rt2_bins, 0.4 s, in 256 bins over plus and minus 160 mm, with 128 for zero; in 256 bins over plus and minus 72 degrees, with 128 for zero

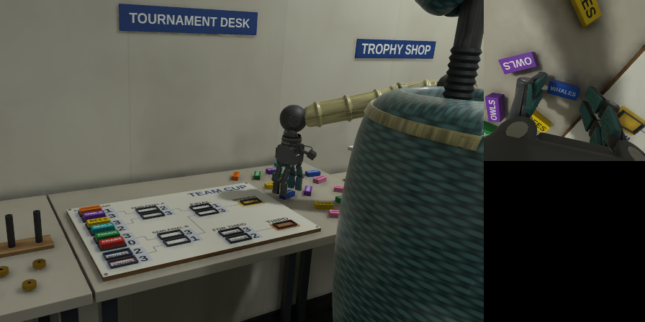R 695 -350 22, 0 0 -100, -12 99 0, 70. Base. Camera -266 729 545, 71 -64 -29, -66 -75 5

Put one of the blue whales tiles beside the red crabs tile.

0 128 128 124 128 128 128 95 128 128 128
